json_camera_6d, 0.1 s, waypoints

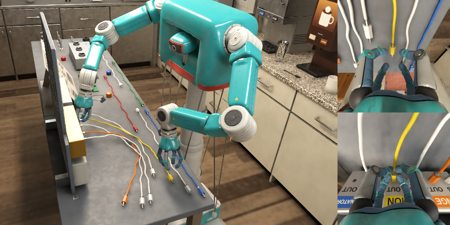R -414 30 1453, -27 87 41, -32 32 -89, 13, tips 0 -10 121, 12 0 122, 0 16 123, -15 0 123. L 7 207 1227, 4 95 32, 36 -31 88, 37, tips 0 25 123, 26 0 123, 0 -25 123, -25 0 123. Base. Camera 881, 6 -85 -52
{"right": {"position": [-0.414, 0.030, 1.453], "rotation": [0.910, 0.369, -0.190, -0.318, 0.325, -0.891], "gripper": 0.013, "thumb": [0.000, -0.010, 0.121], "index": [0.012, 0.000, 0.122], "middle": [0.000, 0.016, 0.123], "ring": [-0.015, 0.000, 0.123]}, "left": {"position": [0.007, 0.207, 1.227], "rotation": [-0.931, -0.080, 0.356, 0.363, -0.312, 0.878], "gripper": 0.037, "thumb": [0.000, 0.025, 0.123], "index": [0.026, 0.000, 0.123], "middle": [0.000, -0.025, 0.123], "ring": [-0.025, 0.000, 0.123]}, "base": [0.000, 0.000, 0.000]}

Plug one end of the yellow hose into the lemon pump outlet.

{"right": {"position": [-0.424, 0.032, 1.449], "rotation": [0.909, 0.372, -0.189, -0.318, 0.324, -0.891], "gripper": 0.000, "thumb": [0.000, 0.013, 0.105], "index": [-0.021, 0.000, 0.094], "middle": [0.000, -0.021, 0.094], "ring": [0.021, 0.000, 0.093]}, "left": {"position": [0.007, 0.207, 1.226], "rotation": [-0.927, -0.080, 0.368, 0.373, -0.312, 0.874], "gripper": 0.036, "thumb": [0.000, 0.026, 0.124], "index": [0.026, 0.000, 0.123], "middle": [0.000, -0.026, 0.123], "ring": [-0.026, 0.000, 0.123]}, "base": [0.000, 0.000, 0.000]}
